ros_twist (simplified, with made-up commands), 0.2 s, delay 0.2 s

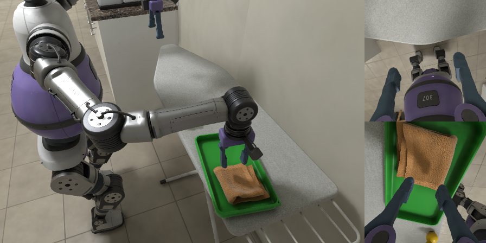R 492 -646 965, 7 -1 -100, -98 20 -7, 44. L 441 -60 1132, 0 0 -100, 0 -100 0, 100. Camera 176 -1045 1563, 26 69 -68, 93 -36 0

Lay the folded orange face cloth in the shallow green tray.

right_twist: {linear: {x: 0.028, y: 0.023, z: -0.009}, angular: {x: -0.45, y: -0.31, z: -1.11}}
right_gripper: {position: 0.022}
left_twist: {linear: {x: 0.000, y: 0.000, z: 0.000}, angular: {x: 0.00, y: 0.00, z: 0.00}}
left_gripper: {position: 0.100}
